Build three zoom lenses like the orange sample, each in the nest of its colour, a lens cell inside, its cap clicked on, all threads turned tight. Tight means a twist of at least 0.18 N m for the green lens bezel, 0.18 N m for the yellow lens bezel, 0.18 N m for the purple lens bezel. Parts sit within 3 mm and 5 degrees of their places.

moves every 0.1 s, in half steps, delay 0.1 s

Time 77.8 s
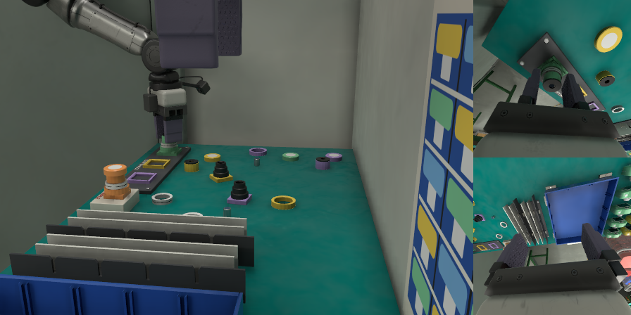C517 R494509343500600500485500401094e435470287 L460567505501600500552500414040e392480525

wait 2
L498486499499502502500
L500466500499502502509
L505440498500496500500
L514422494500488500500
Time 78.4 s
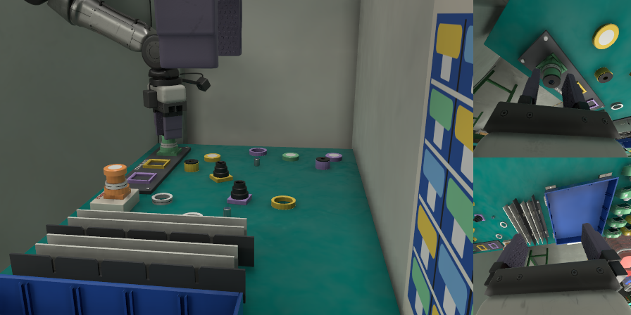C517 R494509343500600500485500401094e435470287 L461563505500600500551500414040e392478526

L539420486500482500500
L564432482500480500500
L586460477500482500500
L598488477500482500500
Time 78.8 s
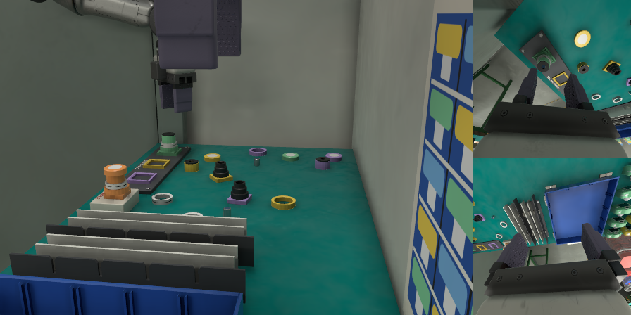C517 R494509343500600500485500401094e435470287 L466549503500600500558500419049e393478527

L601512479500484500500
L600526482500486500500
L598534486500488500500
L598538490500490500500
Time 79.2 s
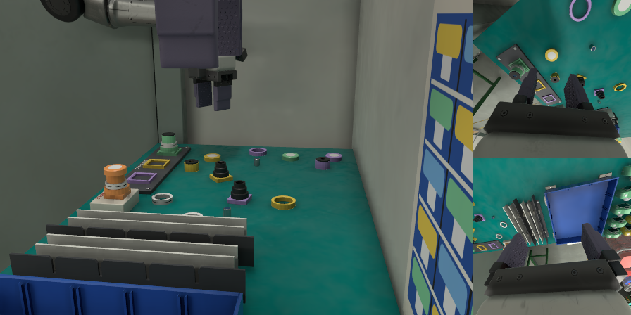C517 R494509343500600500485500401094e435470287 L488549498500600500569500427049e411489521

L598540495500492500500
L597542496500494500500
L593546499501496498500
L589550502501496498500
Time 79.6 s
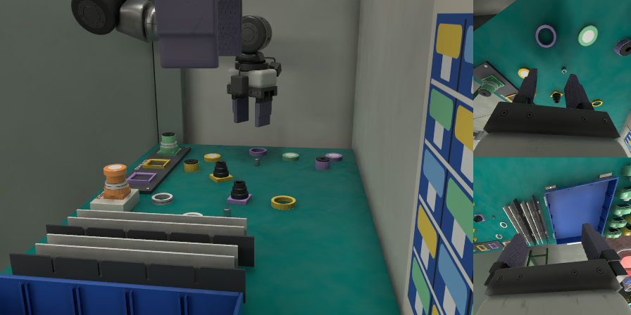C517 R494509343500600500485500401094e435470287 L509557497499600500573500432049e430495512

L577552504
L559550504
L534542504
L514532503
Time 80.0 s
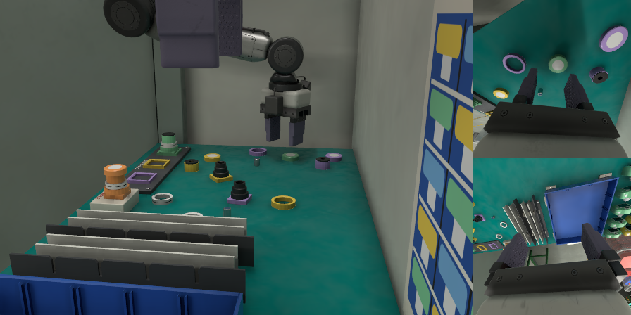C517 R494509343500600500485500401094e435470287 L525568497500600500574500433049e448495504

L504518502
hold
hold
hold
